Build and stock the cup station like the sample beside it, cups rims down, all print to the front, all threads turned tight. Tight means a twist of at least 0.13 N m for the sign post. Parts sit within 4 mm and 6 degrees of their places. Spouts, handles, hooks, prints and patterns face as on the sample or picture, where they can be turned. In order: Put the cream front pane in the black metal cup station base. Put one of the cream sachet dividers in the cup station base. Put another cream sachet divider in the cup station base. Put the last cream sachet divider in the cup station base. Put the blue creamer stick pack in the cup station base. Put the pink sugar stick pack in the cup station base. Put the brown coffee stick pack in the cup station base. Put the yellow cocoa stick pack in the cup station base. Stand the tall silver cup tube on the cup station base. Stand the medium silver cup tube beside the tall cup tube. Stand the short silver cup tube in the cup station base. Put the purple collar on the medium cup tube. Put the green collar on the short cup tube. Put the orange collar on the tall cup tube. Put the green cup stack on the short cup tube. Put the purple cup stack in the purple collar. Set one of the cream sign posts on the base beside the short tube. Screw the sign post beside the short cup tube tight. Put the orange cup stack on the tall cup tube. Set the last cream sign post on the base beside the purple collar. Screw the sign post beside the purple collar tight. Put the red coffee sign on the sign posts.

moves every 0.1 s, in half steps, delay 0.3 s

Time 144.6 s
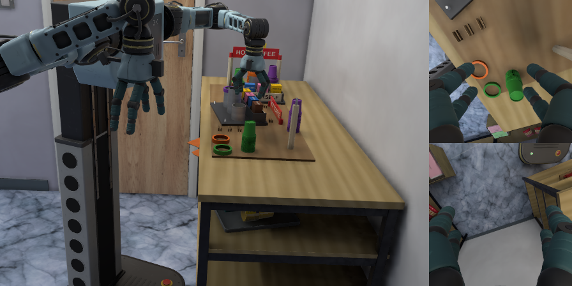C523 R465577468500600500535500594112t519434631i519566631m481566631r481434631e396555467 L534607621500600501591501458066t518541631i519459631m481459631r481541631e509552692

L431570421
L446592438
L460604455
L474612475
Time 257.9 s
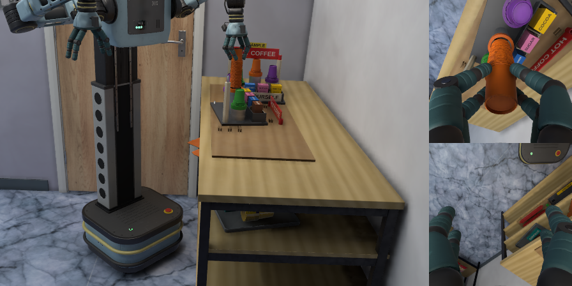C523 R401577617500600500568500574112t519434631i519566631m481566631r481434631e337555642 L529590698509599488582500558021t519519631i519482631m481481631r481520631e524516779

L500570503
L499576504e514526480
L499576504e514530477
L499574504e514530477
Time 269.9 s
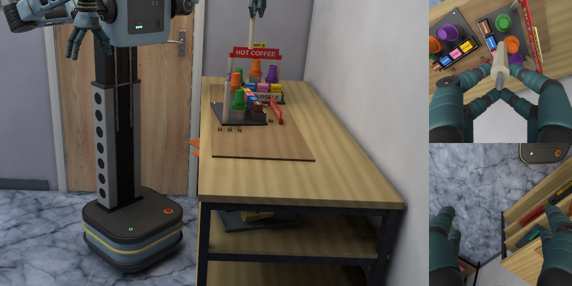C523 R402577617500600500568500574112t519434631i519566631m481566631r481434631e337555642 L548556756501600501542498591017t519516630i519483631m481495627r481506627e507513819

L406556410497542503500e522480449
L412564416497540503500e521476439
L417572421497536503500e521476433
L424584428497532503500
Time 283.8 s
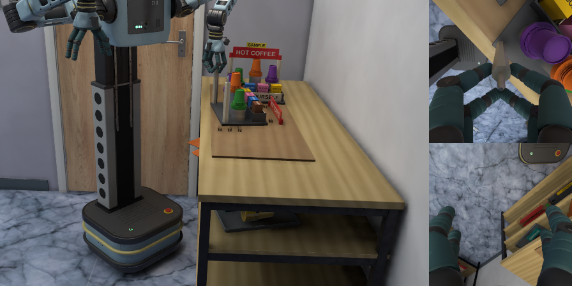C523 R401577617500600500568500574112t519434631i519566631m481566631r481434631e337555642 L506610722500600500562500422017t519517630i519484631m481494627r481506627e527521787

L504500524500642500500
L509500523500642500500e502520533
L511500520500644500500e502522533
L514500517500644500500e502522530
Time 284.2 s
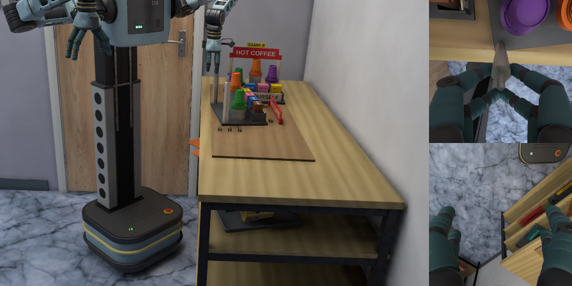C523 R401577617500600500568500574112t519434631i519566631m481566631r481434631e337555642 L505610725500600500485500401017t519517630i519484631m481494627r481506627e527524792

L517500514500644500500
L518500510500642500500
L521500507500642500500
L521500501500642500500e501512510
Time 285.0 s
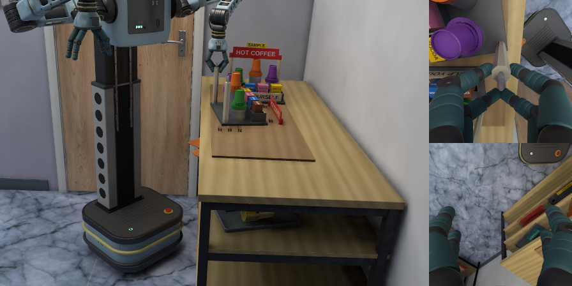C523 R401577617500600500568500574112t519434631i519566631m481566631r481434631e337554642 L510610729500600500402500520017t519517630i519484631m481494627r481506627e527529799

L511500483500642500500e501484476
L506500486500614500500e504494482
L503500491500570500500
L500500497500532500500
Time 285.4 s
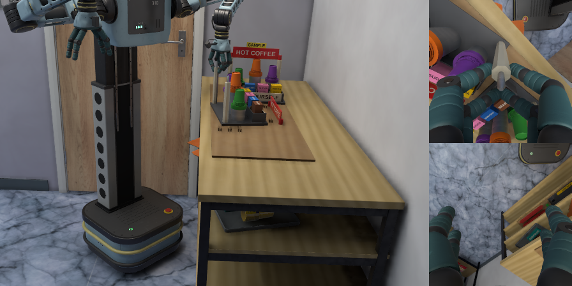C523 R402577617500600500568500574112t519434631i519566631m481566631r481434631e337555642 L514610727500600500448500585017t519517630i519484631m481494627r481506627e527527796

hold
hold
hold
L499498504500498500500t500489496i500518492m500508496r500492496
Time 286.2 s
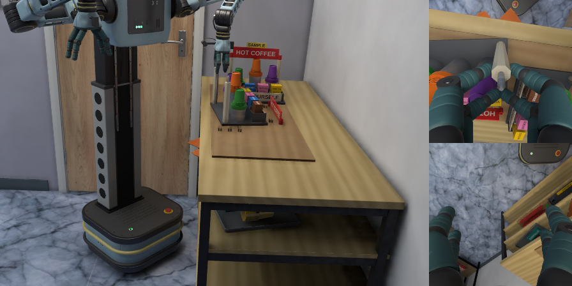C523 R401577617500600500568500574112t519434631i519566631m481566631r481434631e337554643 L514610725500600500485500599018t519517630i519484631m481494627r481506627e528527795

L487500518500372500500m500496500r500504500e496498513
L485498519500358500500t500501500i500497500m500496501r500504501e494498509
L480498517500352500500m500492502r500508502e494496506
L477500511500348500500t500500501m500491503r500509503e496492499
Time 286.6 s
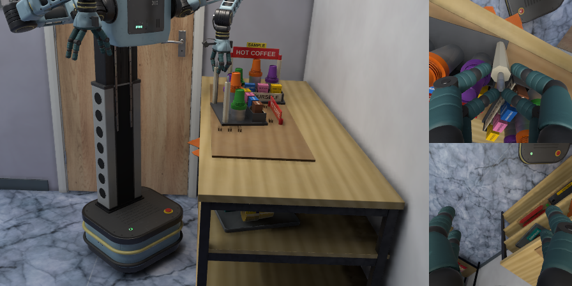C523 R401577617500600500568500574112t519434631i519566631m481566631r481434631e337554643 L513611727500600500440500580026t519522631i519480631m481490627r481510627e527526797

L476500507500348500500i500499500m500491503r500509503e497490494
L476500502500348500500t500501500e498486487
L476500496500348500500m500496501r500504501e500484480
L477500492500348500500e500482472
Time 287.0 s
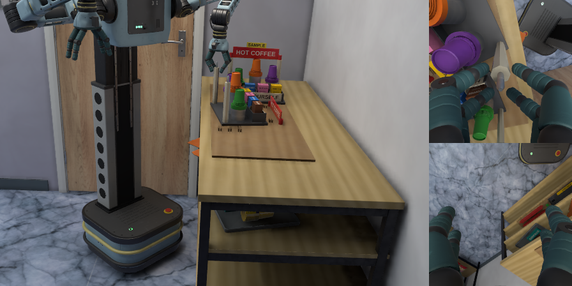C523 R401577617500600500568500574112t519434631i519566631m481566631r481434631e337555642 L510610729500600500400500508028t519522631i519478631m481481630r481519630e526525798

L482498487500348500500e500480469
L484498485500348500500e498478467
L489498480500348500500e497478466
L494500480500348500500e495478465
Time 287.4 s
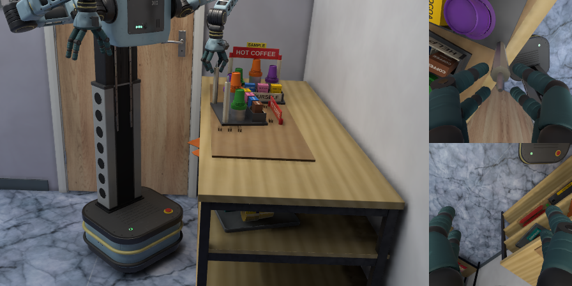C523 R401577617500600500568500574112t519434631i519566631m481566631r481434631e337554642 L506610728500600500429500430029t519523631i519477631m481478631r481522631e526522794

L498500479500348500500e495478465
L504500479500348500500e495480468
L508500480500348500500
L513500484500348500500
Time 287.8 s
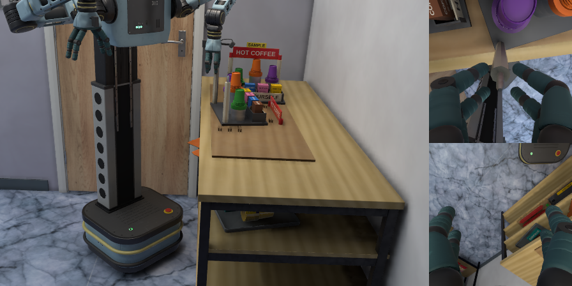C523 R401577617500600500568500574112t519434631i519566631m481566631r481434631e337555642 L505610724500600501508501400029t519523631i519477631m481478631r481522631e525519788

L518498487499348499500e501500493
L520498491499348499500e503506500
L521500496499348499500e501502501
L523500503500348500500e497494500
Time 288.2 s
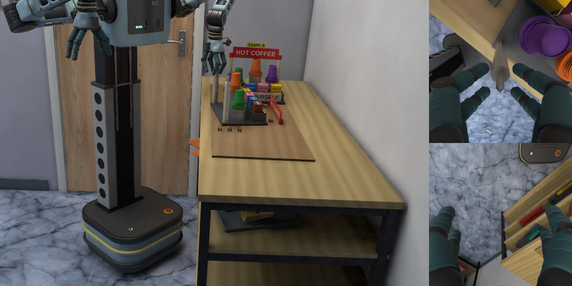C523 R401577617500600500568500574112t519434631i519566631m481566631r481434631e337555642 L507610721500600500581501441029t519523631i519477631m481478631r481522631e524516784

L523500505500348500500e503504511
L521498510500348500500e502506516
L520500514500356500500e499502516
L513500513500396500500
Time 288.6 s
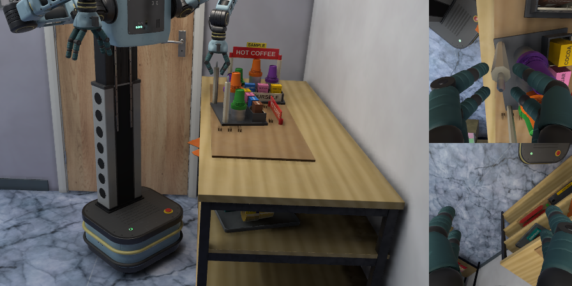C523 R401577617500600500568500574112t519434631i519566631m481566631r481434631e337555642 L510610720500600500597500524029t519523631i519477631m481478631r481522631e525516785

hold
hold
hold
hold
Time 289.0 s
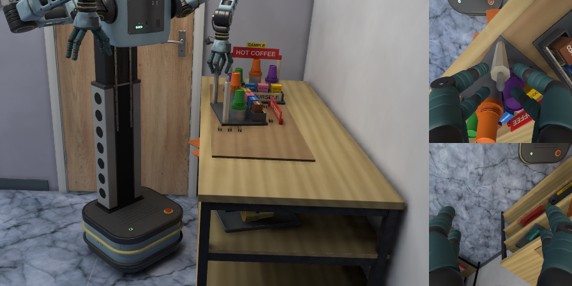C523 R401577617500600500568500574112t519434631i519566631m481566631r481434631e337555642 L513611722500600500563500578029t519523631i519477631m481478631r481522631e524516787

L500498503
Lt500496500i500505500m500504500r500496500
hold
Lt500496500i500505500
Lt500496500i500505500m500504500r500496500
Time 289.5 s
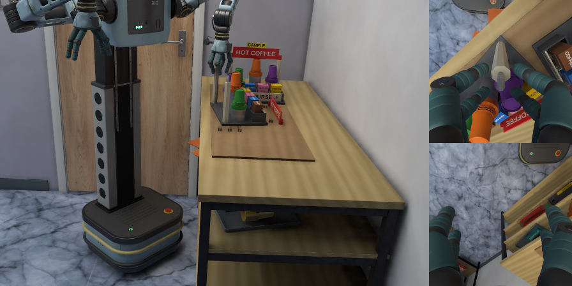C523 R401577617500600500568500574112t519434631i519566631m481566631r481434631e337555642 L513610722500600500561500579025t519521631i519479631m481479631r481521631e524516787

Lt500496501i500501500m500504501r500496501
Lt500501500
Lt500497499i500507498m500503499r500497499
Lt500491496i500517494m500512495r500488495
Lt500485494i500524489m500519490r500481490
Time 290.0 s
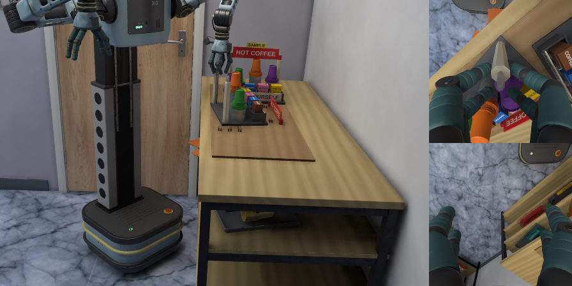C523 R401577617500600500568500574112t519434631i519566631m481566631r481434631e337555642 L513610722500600500561500579020t519518632i519481632m481484631r481516631e524516787

Lt500484493i500525488m500518490r500482490
L497500500499516499500t500483493i500526488m500513493r500487493
L494498497499546499500
L489498494500582500500m500511495r500489495
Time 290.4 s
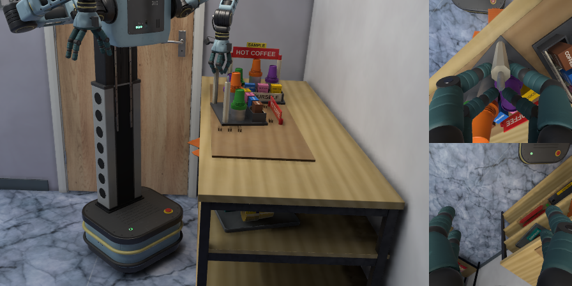C523 R401577617500600500568500574112t519434631i519566631m481566631r481434631e337555642 L513610722500600500561500579017t519517631i519484631m481494627r481506627e524516787

L484498493500616500500
L480498495500636500500e510516496
L477498497500648500500e511520497
L475498503500650500500e510520501
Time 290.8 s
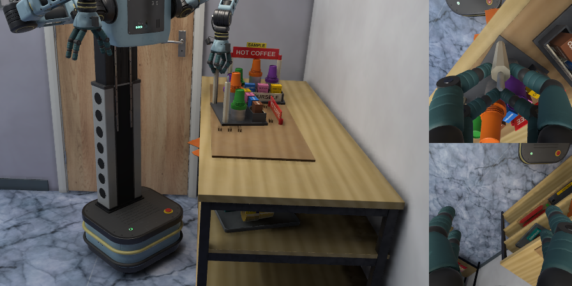C523 R401577617500600500568500574112t519434631i519566631m481566631r481434631e337555642 L512610721500600500581500558017t519516630i519484631m481494627r481506627e525517786

L476498507500652500500e509516506
L477500511500652500500e507516507
L480498517500654500500
L485498521500652500500
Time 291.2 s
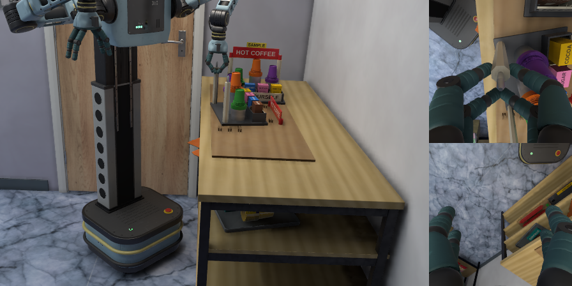C523 R401577617500600500568500574112t519434631i519566631m481566631r481434631e337555643 L509610720500600500598500480017t519516630i519484631m481494627r481506627e526520786

L487498524500652500500
L495498526500652500500e503518528
L499500527500654500500e503522531
L503500525500652500500e503524531
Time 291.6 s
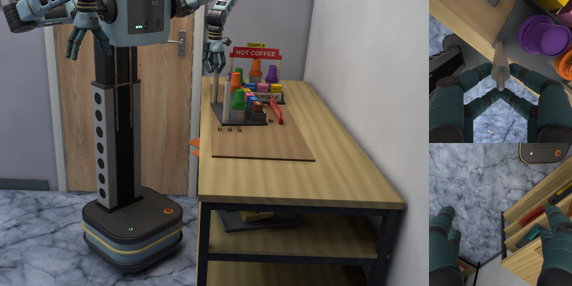C523 R401577617500600500568500574112t519434631i519566631m481566631r481434631e337555643 L505611722500600500548500412017t519516630i519484631m481494627r481506627e527522788

L509498525500652500500
L513498521500652500500
L517498520500654500500
L520500514500654500500e500518525
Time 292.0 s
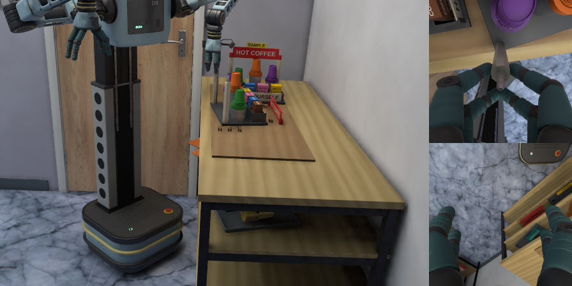C523 R401577617500600500568500574112t519434631i519566631m481566631r481434631e337555642 L505611726500600500464500407017t519516630i519484631m481494627r481506627e527526793

L521500510500654500500e500518520
L523500505500652500500e502516516
L523498500500652500500e501510507
L521498493500652500500e501496499
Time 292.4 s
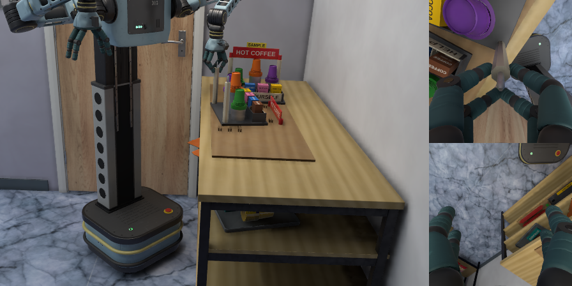C523 R401577617500600500568500574112t519434631i519566631m481566631r481434631e337555642 L508611729500600501402500478016t519516630i519484631m481494627r481506627e527528798

L520500489500652500500e500484486
L517500486500654500500
L513498482500654500500
L507498484500628500500
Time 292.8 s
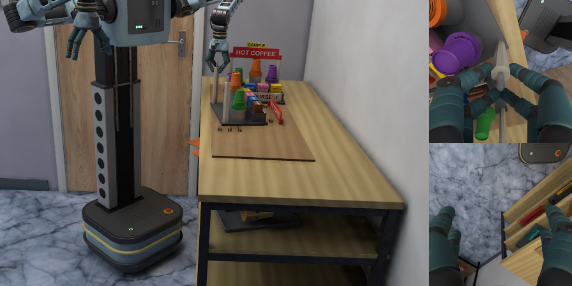C523 R402577617500600500568500574112t519434631i519566631m481566631r481434631e337554642 L512611728500600501414500551016t519516630i519484631m481494627r481506627e527528798

L504498490500580500500
hold
hold
hold
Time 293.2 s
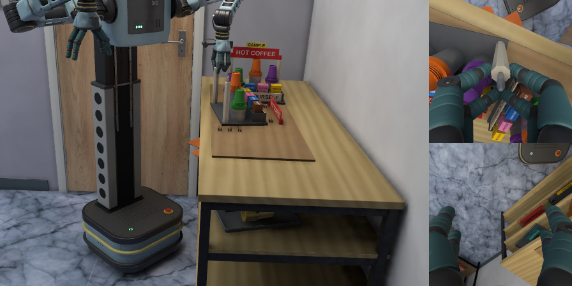C523 R402577617500600500568500574112t519434631i519566631m481566631r481434631e337555642 L514611725500600500482500598016t519516630i519484631m481494627r481506627e528527795

hold
L500500503500498500500t500488496i500520492m500509496r500491496
L499500504500492500500t500496499i500507498m500503499r500497499
L497498509500468500500t500501500i500499500m500499500r500501500
L496500513500438500500t500503500i500497500m500497500r500503500
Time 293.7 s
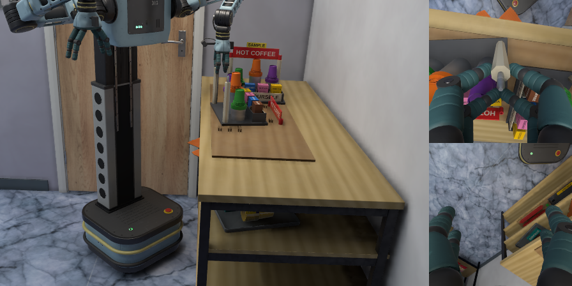C523 R401577617500600500568500574112t519434631i519566631m481566631r481434631e337555643 L514611725501600500487500599017t519516630i519484631m481494627r481506627e528527795

L493500516500404500500t500505500i500495500m500495500r500505500e499504516
L489500517500380500500t500506500i500495500m500490502r500510502
L485500519500366500500t500503500m500489503r500511503
L482500516500360500500m500490503r500510503
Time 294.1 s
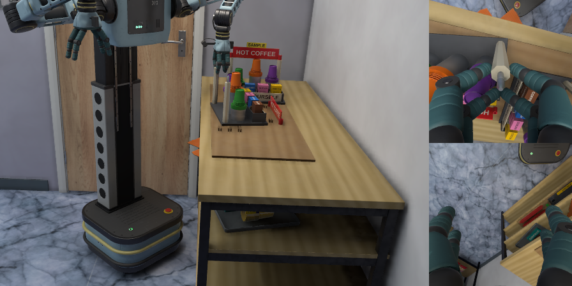C523 R401577617500600500568500574112t519434631i519566631m481566631r481434631e337555642 L514611726501600500459500591023t519520631i519480632m481491627r481509627e527527796

L480498511500358500500i500500499m500493502r500507502e497494503
L477498509500358500500e499494501
L476498504500358500500
L477500500499358499500m500498500r500502500
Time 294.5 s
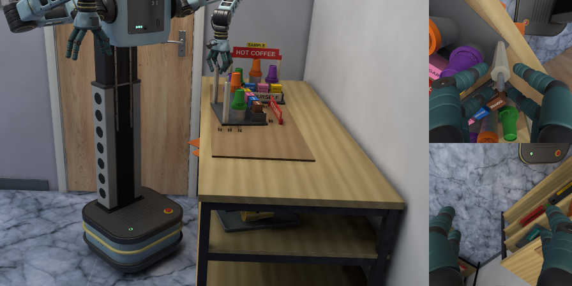C523 R401577617500600500568500574112t519434631i519566631m481566631r481434631e337555642 L511611729500600501407500536030t519523631i519477631m481480631r481520631e527526797

L477500495500358500500
L482500490500358500500e500484477
L483500486500358500500e501484473
L487500485500358500500e500484472
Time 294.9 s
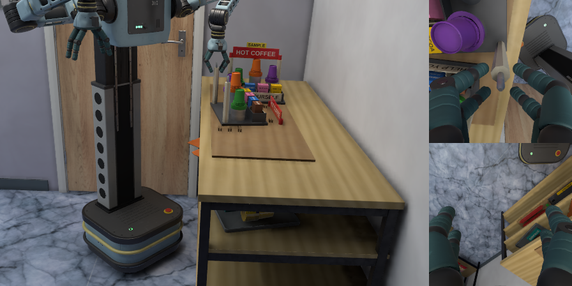C523 R401577617500600500568500574112t519434631i519566631m481566631r481434631e337554642 L508611729500600501406500467030t519523631i519478631m481478631r481522631e526524795

L490500482500356500500e500482469
L494498480500356500500
L500498480499358499500
L503498480499358499500
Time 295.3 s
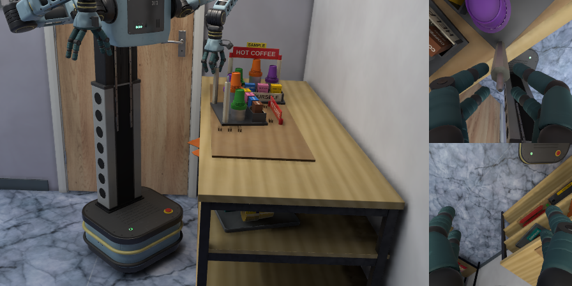C523 R401577617500600500568500574112t519434631i519566631m481566631r481434631e337555642 L505611726500600501459500409030t519523631i519478631m481477631r481523631e526521791

L508500483499358499500e496484476
L511500486500358500500
L515500487499358501500
L518500490499358501500e501502493
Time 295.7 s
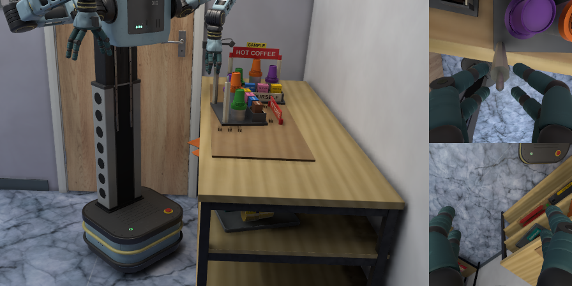C523 R401577617500600500568500574112t519434631i519566631m481566631r481434631e337554643 L505611723500600500538500407030t519523631i519478631m481477631r481523631e525517786

L520498494500358500500e503506500
L521498498500358500500e501504501
L521500504500358500500e496494501
L521500507500358500500e493488501
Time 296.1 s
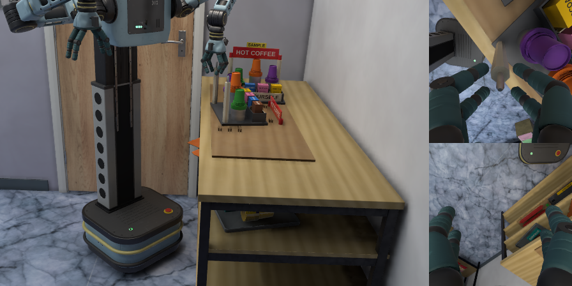C523 R401577617500600500568500574112t519434631i519566631m481566631r481434631e337554643 L508611720500600500593500463030t519523631i519478631m481477631r481523631e525517784

L518500513500358500500e490484504
L516498515500366500500e489482506
L511500514500402500500e492486503
Le496492501
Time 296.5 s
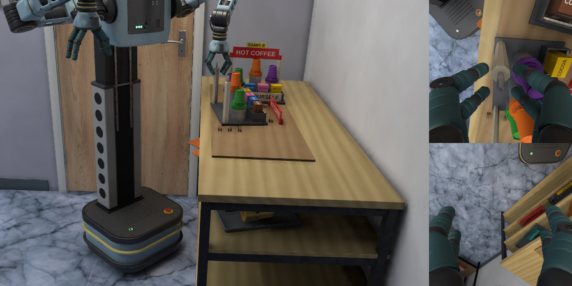C523 R401577617500600500568500574112t519434631i519566631m481566631r481434631e337555643 L512611720500600500591500542030t519523631i519478631m481477631r481523631e524515785

hold
hold
hold
hold
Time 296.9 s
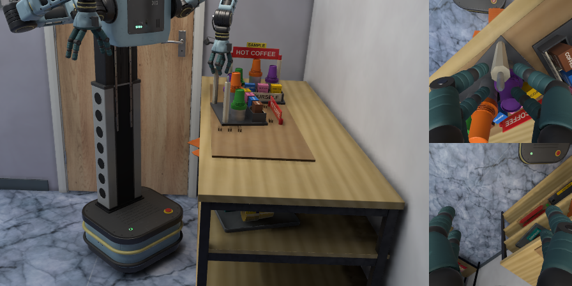C523 R401577617500600500568500574112t519434631i519566631m481566631r481434631e337554643 L513611722500600500557500582030t519523631i519478631m481477631r481523631e523514785

Lt500496500i500504500m500504500r500496500
hold
Lt500496500i500504500m500504500r500496500
Lt500496500i500504500m500504500r500496500
Lt500496500i500504500m500504500r500496500
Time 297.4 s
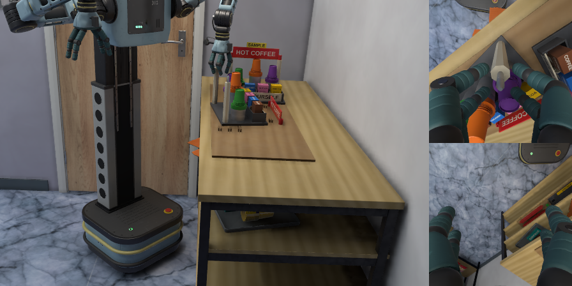C523 R401577617500600500568500574112t519434631i519566631m481566631r481434631e337554643 L513611722500600500557500582024t519520631i519480631m481480631r481520631e523514785

Lt500501500i500499500m500504500r500496500
Lt500501500m500504500r500496500
Lm500504500r500496500
Lm500504500r500496500
Lm500504500r500496500
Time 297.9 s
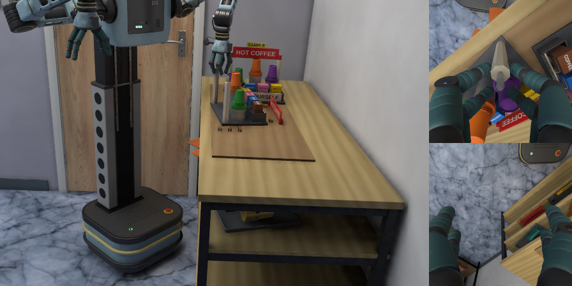C523 R401577617500600500568500574112t519434631i519566631m481566631r481434631e337554643 L513611722500600500557500582022t519519631i519481631m481485631r481515631e523514785

Lm500504500r500496500
Lm500504500r500496500
Lm500504500r500496500
Lm500504500r500496500
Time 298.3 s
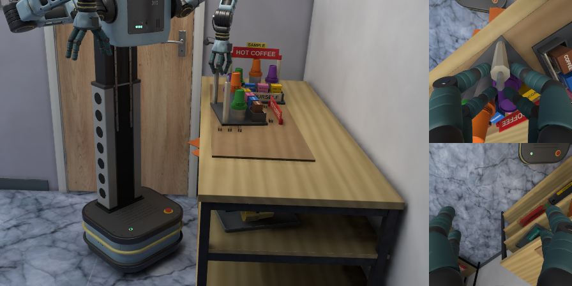C523 R401577617500600500568500574112t519434631i519566631m481566631r481434631e337554643 L513611722500600500557500582023t519519631i519480631m481489631r481511631e523514785

Lm500502500
Lt500491497i500513496m500512494r500488494
Lt500495500i500504500m500503500r500497500
Lt500498500i500503500m500504499r500496499
L499498501t500490496i500516494m500516492r500484492
Lt500482491i500528486m500528482r500472482
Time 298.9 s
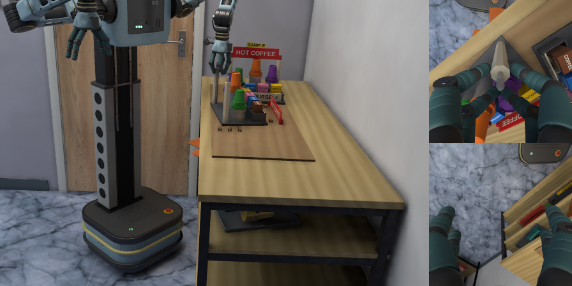C523 R401577617500600500568500574112t519434631i519566631m481566631r481434631e337554643 L513611722500600500557500582019t519517631i519482631m481494631r481506631e523514785

Lt500479489i500533481m500532477r500468477
Lt500478489
L497498500500516500500t500479490
L493498496500544500500
L489498494501582499500
L483498492500614500500e510516496
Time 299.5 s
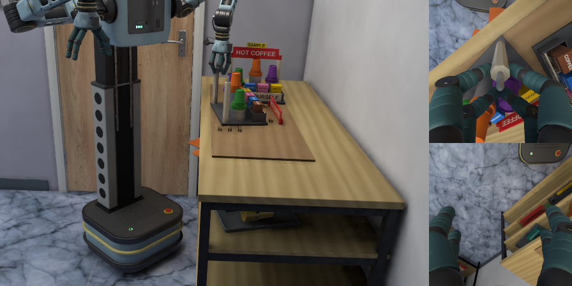C523 R402577617500600500568500574112t519434631i519566631m481566631r481434631e337554643 L513611722500600500558500581016t519516630i519483630m481495631r481505631e523514785

L479498493500636500500e511520497
L476498496500646500500e513522501
L476498502500650500500
L475498506500650500500
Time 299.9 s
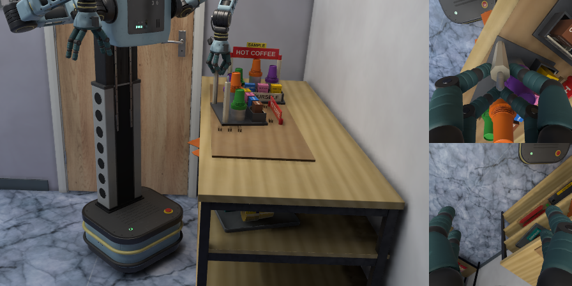C523 R401577617500600500568500574112t519434631i519566631m481566631r481434631e337555643 L511611720500600500592500538016t519516630i519483630m481495631r481505631e524516784

L477498509500640500500
L482498513500618500500
L487498513500592500500
L492498511500566500500e504512510
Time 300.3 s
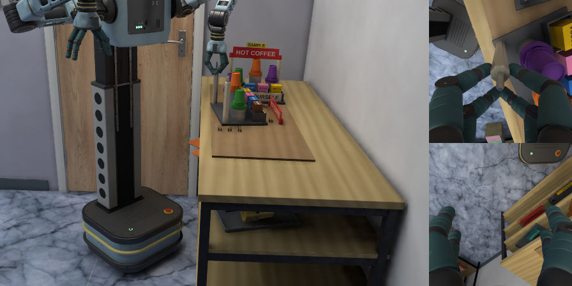C523 R401577617500600500568500574112t519434631i519566631m481566631r481434631e337555643 L507611720500600500590500456016t519516630i519483630m481495631r481505631e526518785

L494498509500550500500
L496498507500540500500
L496498507500536500500
L497498509499534499500
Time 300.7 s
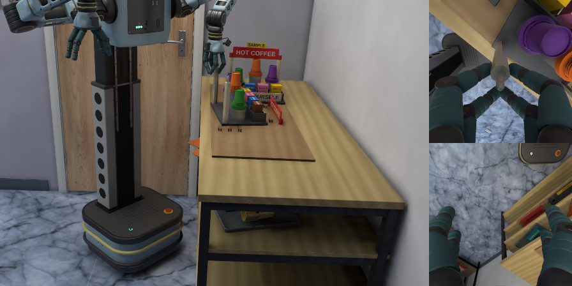C523 R401577617500600500568500574112t519434631i519566631m481566631r481434631e337555643 L506611722500600500559500419016t519516630i519483630m481495631r481505631e526520786

L497498509499536499500
L497498509500536500500
L497498509500536500500
L497498509500536500500
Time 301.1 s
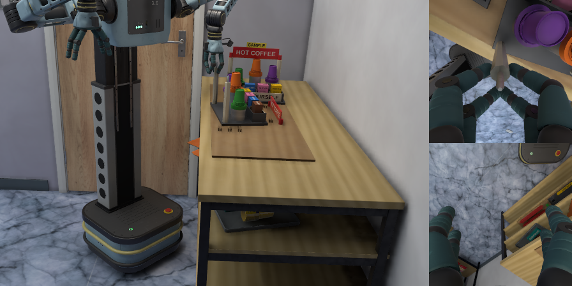C523 R401577617500600500568500574112t519434631i519566631m481566631r481434631e337555642 L505611722500600500544500410016t519516630i519483630m481495631r481505631e526520787

L497498509500536500500
L497498509500536500500
L500496508500536500500
L500496508499536499500
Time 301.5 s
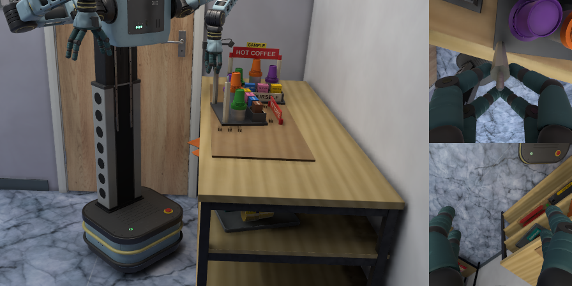C523 R401577617500600500568500574112t519434631i519566631m481566631r481434631e337555642 L505611723499600500524500403016t519516630i519483630m481495631r481505631e526521788

L500498508499536499500
L500498508499536499500e503510511
L500498508500534500500
L500498508500536500500
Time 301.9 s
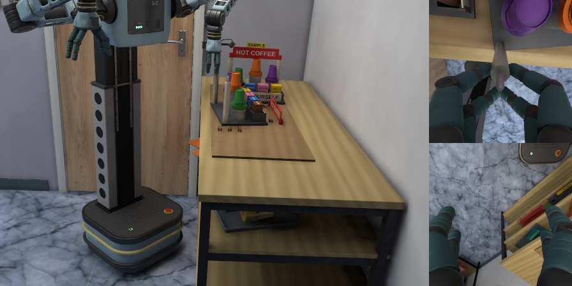C523 R401577617500600500568500574112t519434631i519566631m481566631r481434631e337555642 L505611724500600500504500400016t519516630i519483630m481495631r481505631e526521789

L500496508500536500500
L501496507500536500500
L501498507500536500500
L501498507499536499500
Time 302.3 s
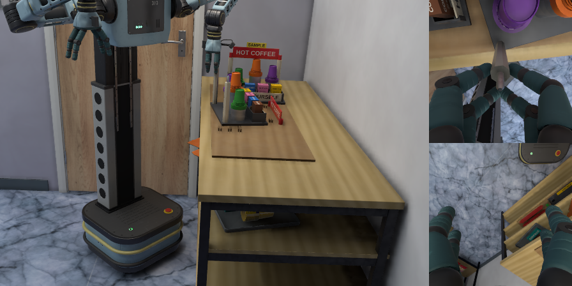C523 R401577617500600500568500574112t519434631i519566631m481566631r481434631e337555642 L505611725499600500483500401016t519516630i519483630m481495631r481505631e527523791

L503498508499536499500
L503496508499536499500
L503496508500536500500
L503498508500536500500
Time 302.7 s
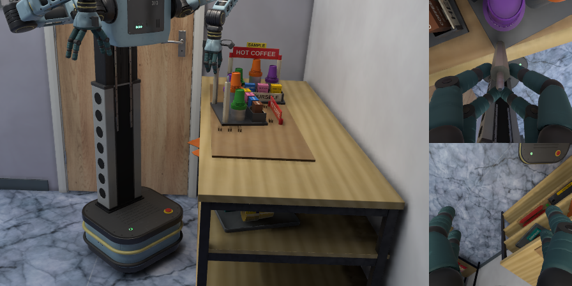C523 R401577617500600500568500574112t519434631i519566631m481566631r481434631e337555642 L505611726500600500461500408016t519516630i519483630m481495631r481505631e527523792

L504498507500536500500
L504498507500534500500
L504496507500534500500
L504496507499536499500e500510508
